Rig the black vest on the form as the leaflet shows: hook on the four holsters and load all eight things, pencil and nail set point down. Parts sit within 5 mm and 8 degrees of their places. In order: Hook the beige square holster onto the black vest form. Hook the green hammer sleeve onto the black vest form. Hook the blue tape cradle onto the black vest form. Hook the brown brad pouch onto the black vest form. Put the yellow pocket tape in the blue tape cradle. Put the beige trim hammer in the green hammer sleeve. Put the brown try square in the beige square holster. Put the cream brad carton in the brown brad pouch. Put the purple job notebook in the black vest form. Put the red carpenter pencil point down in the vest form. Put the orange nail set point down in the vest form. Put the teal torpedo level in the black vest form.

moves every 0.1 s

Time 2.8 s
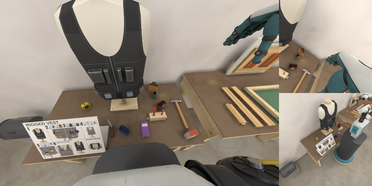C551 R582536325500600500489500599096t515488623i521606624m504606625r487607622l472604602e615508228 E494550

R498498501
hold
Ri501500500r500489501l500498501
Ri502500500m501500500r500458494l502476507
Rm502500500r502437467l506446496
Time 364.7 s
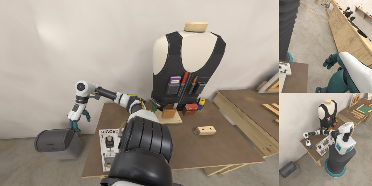C540 R420627327505599491462494408058t515510625i524583626m506583625r490540566l479539560e497600342 E420539

R527538527499502490500
R530538526499501492500
R532537523500500494500
R534536521500497495500
R537534520500495496500
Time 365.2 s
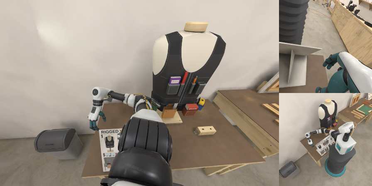C540 R436647340518598489460497408058t515510625i524583626m506583625r490540566l479539559e506599343 E420539

R539534518501492498500
R541533515501490501500
R542532512501488503500
R543532511501487504500
R540531509502486506500
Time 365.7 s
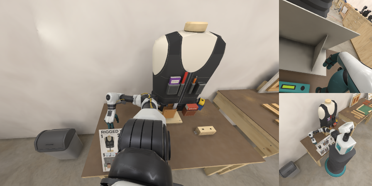C540 R458666349518598493478497403058t515510625i524583626m506583625r490540566l479539559e516596343 E420539

R537530507502485508500
R528525505503486509500
R520520503502488509500
R511513501502491507500
R506509500502494505500
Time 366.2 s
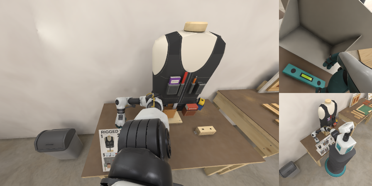C540 R471679352504600499501499400058t515510625i524583626m506583625r490540566l479539559e523595343 E420539

R502504499501497503500
hold
hold
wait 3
R498498499
hold
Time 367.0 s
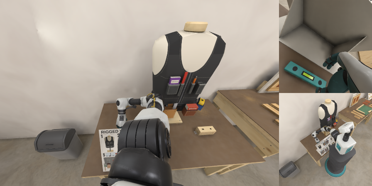C540 R471680353501600500503500400058t515510625i524583626m506583625r490540566l479539559e523595342 E420539

hold
hold
R500511499500498500500t500505500i500496500m500495500
R501524498500497501500
R501532497i500496500m500496500
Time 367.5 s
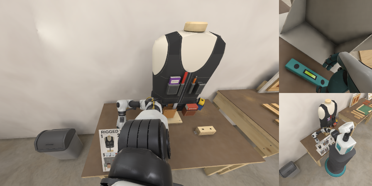C540 R471687352500600500506500400050t515514625i524580626m506579625r490540566l479539559e521600340 E420539

R501531498501499500500t500503500r500500499
R500525498t500507499i500496499m500496499r500500498l500500498
R500518498t500502500i500498500m500498500r500500499l501500500
R500509499t500499500i500501500m500501500r500500501l500500501
Ri500501500
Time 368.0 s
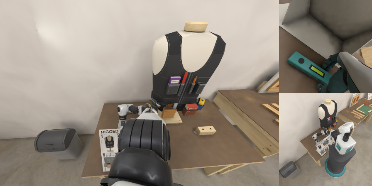C540 R472698352500600500506500400045t515517624i524577625m506577625r490540566l479539559e516609334 E420539

R499498499500500499500i500501500m500501500
hold
hold
hold
Rt500505500i500495500m500495500
hold
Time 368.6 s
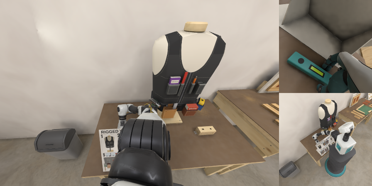C540 R471697352501600500506500400041t515519624i524575626m506575625r490540566l478539560e515610334 E420539

Rt500505500i500495500m500495500
Rt500504500i500495500m500495500
Rt500504500i500495500m500495500
Rt500504500i500495500m500495500
Rt500504500i500495500m500495500
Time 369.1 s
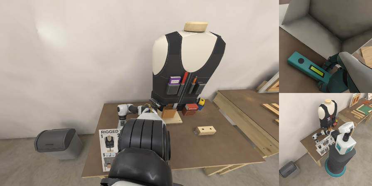C540 R471697352501600500506500400029t515524625i524568626m506568626r490540566l478539560e515610334 E420539

Rt500504499i500498499m500498499
Rt501514497i499494498m500495498r500500498l501500498
Rt502523493i499490497m499491496r500500497
R500494499t502526492i498488497m499489496r500500497l501500497
R500485499i498486497m499487496r500500497
R496475499501500498500i498486496r500500497l501500497
